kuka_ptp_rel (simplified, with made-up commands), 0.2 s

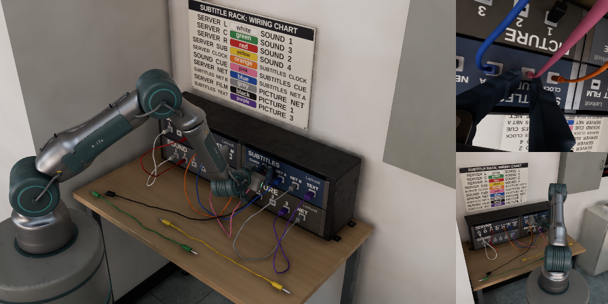R joints 44 53 104 -49 -54 25, 648 -389 181, 94 -6 -33, 11 99 12, 20. Torso joints 232. Base. Camera -739 -980 1170, 76 40 -52, 46 -89 -1

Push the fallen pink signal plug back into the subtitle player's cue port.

PTP_REL {A1 0.09, A2 -0.06, A3 0.10, A4 -0.07, A5 -0.08, A6 -0.02}
